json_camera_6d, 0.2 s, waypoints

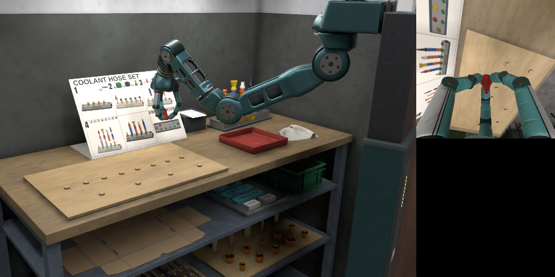R -153 -82 1535, -2 95 31, 46 28 -84, 18, tips 0 -16 151, 16 9 151, -15 9 152. Base. Camera 548, 2 -95 -31
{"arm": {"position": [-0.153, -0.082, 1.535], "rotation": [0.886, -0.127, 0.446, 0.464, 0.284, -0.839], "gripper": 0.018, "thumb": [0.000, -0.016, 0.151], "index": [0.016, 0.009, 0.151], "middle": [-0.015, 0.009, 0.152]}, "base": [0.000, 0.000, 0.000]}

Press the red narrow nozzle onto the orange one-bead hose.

{"arm": {"position": [-0.153, -0.084, 1.535], "rotation": [0.886, -0.126, 0.446, 0.463, 0.284, -0.839], "gripper": 0.004, "thumb": [0.000, 0.009, 0.136], "index": [-0.016, -0.009, 0.127], "middle": [0.017, -0.009, 0.126]}, "base": [0.000, 0.000, -0.235]}
